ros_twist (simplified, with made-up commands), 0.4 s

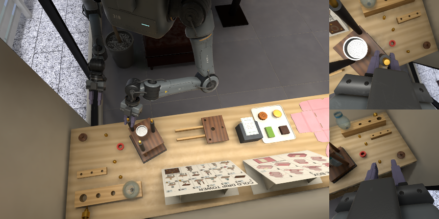R 358 -166 226, 79 18 -59, 28 -95 9, 36. L 411 83 274, 51 -1 -86, 0 -100 1, 25. Base. Camera 667 372 1164, -40 -15 -90, -37 93 0

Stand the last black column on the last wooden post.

right_twist: {linear: {x: 0.000, y: 0.000, z: 0.000}, angular: {x: 0.00, y: 0.00, z: 0.00}}
right_gripper: {position: 0.036}
left_twist: {linear: {x: 0.000, y: 0.000, z: 0.000}, angular: {x: 0.00, y: 0.00, z: 0.00}}
left_gripper: {position: 0.038}
cmd_vel: {linear: {x: 0.000, y: 0.000}, angular: {z: 0.000}}
